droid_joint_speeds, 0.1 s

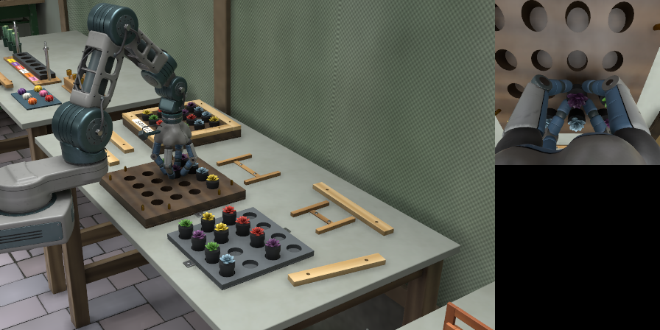R joints -13 -20 20 124 0 36 -27, 491 210 47, 0 0 -100, 50 87 0, 33, tips 0 -26 157, 24 0 158, 0 26 157, -28 0 157. Torso joints 577. Base. Camera 87 -1547 894, 31 85 -42, 94 -34 1

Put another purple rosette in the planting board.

[-0.02, 0.00, 0.03, -0.03, 0.00, 0.01, 0.01, 0.76, 0.000, -0.023, -0.002, 0.024, 0.000, 0.000, 0.000, 0.032, -0.001, -0.032, 0.000, 0.001, 0.000, 0.000, 0.000, 0.00]
